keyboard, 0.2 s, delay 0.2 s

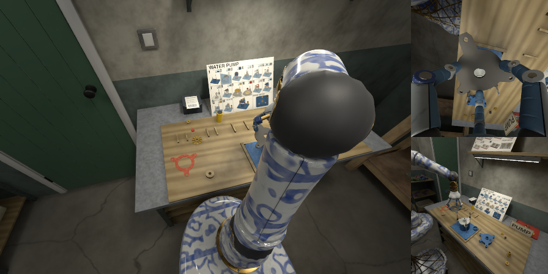R 251 483 423, 0 100 1, 4 -1 100, 76, tips 0 -46 146, 43 23 147, -37 22 147. Base. Camera 704, 0 77 64, 100 0 0

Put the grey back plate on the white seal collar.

> d33 f12 w8 x15 thumb 0 2 -1 index -2 -1 -1 middle 3 -1 -1
